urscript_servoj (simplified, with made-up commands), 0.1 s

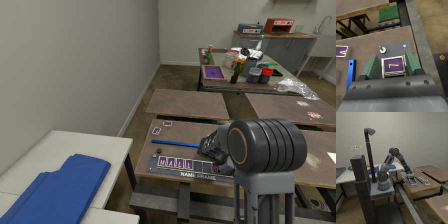R joints -12 26 124 -62 66 -33, 425 -79 38, 1 -82 -57, -100 -1 0, 61. Torso joints 386. Base. Head 9 37. Camera 26 179 628, 78 12 -61, 15 -99 0
servoj([-0.2042, 0.4489, 2.1573, -1.0843, 1.1500, -0.5769])
rq_move(88)
set_torso([0.386])
set_base([0.000, 0.000, 0.0000])
set_head([0.1504, 0.6544])

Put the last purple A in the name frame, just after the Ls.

servoj([-0.1952, 0.4245, 2.1376, -1.0677, 1.1658, -0.6221])
set_head([0.1482, 0.6556])
